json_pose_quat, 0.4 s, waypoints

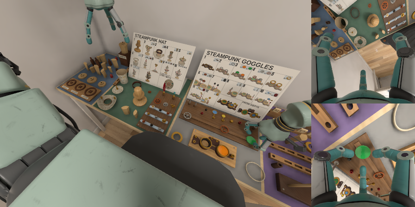R 472 -311 842, 0 1 -100, -47 88 1, 47, tips 0 -32 133, 28 16 133, -27 16 132. L 451 418 1184, 0 0 -100, 0 -100 0, 142, tips 0 82 147, 71 -41 147, -71 -41 147. Base. Head 26 53. Camera 92 33 1385, 53 27 -80, 45 -90 0
{"right": {"position": [0.472, -0.311, 0.842], "rotation": [0.002, 0.242, -0.970, -0.003], "gripper": 0.047, "thumb": [0.000, -0.032, 0.133], "index": [0.028, 0.016, 0.133], "middle": [-0.027, 0.016, 0.132]}, "left": {"position": [0.451, 0.418, 1.184], "rotation": [0.000, 1.000, 0.000, -0.001], "gripper": 0.142, "thumb": [0.000, 0.082, 0.147], "index": [0.071, -0.041, 0.147], "middle": [-0.071, -0.041, 0.147]}, "base": [0.000, 0.000, 0.000], "head": [0.462, 0.930]}

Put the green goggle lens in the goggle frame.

{"right": {"position": [0.472, -0.311, 0.816], "rotation": [0.000, 0.241, -0.970, 0.000], "thumb": [0.000, -0.032, 0.132], "index": [0.027, 0.016, 0.133], "middle": [-0.028, 0.016, 0.132]}, "left": {"rotation": [0.001, 1.000, 0.000, 0.000]}}
